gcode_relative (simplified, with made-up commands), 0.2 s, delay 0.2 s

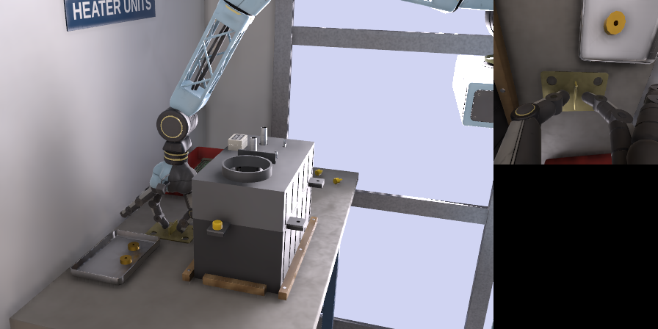R 820 118 29, 8 -1 -100, 100 1 8, 22, tips 0 -24 176, 30 124 157, 0 21 178, -30 125 157. Base. Camera 276 1221 651, 28 -89 -35, -95 -30 2

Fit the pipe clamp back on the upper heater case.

G91 G1 X0.0 Y0.0 Z0.0 A0.0 B0.0 C0.0 S13.7
M100 (thumb) 0.0 4.3 -0.4
M100 (middle) 0.0 -4.6 0.1
